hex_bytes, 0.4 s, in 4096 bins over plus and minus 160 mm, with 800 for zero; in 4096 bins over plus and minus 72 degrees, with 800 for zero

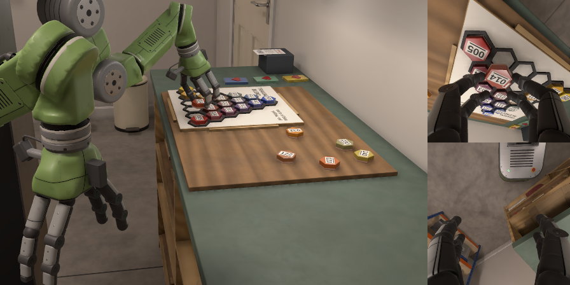R -177 407 578, 0 100 0, 45 0 89, 126, tips 18 -74 147, 18 74 147, -18 74 147, -18 -74 147. L -21 478 1412, 27 94 22, -65 1 76, 45, tips 18 30 147, 18 -31 147, -18 -24 146, -18 24 146. Base. Camera 554, 1 40 92, 100 -2 0

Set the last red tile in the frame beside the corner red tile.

8017FF80080080080000080080080080080080080080080080080080086484C83F8007FE7FAC31800800800800800800800800800800800800800800800
